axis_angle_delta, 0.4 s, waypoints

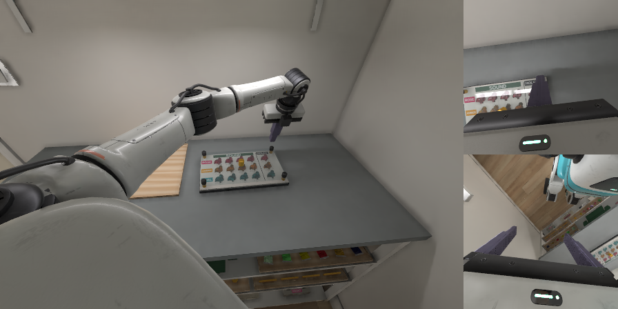R 292 -231 383, 0 0 -100, 0 100 0, 128. L 681 342 93, 22 27 -94, 77 -64 0, 0. Base. Head 43 39. Camera 132 58 487, 57 53 -63, 68 -73 0

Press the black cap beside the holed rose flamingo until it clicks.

right position: 0.0 0.0 0.0
left position: -3.5 0.0 2.6; rotation: -0.79 0.62 0.00 5.2; gripper: 4.0
base: 0.0 0.0 0.0
